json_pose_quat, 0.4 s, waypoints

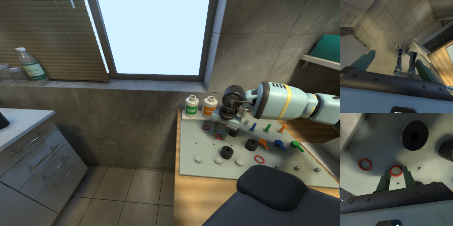R 412 -459 31, 0 0 -100, -93 -38 0, 34. L 363 236 351, 0 0 -100, 0 -100 0, 110. Base. Head -33 36. Camera 210 -47 455, 68 -44 -59, -54 -84 0
{"right": {"position": [0.412, -0.459, 0.031], "rotation": [0.000, -0.830, 0.558, 0.002], "gripper": 0.034}, "left": {"position": [0.363, 0.236, 0.351], "rotation": [0.000, 1.000, 0.001, 0.000], "gripper": 0.110}, "base": [0.000, 0.000, 0.000], "head": [-0.574, 0.637]}

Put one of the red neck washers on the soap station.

{"right": {"position": [0.449, -0.460, 0.109], "gripper": 0.030}, "left": {"position": [0.362, 0.236, 0.351]}}
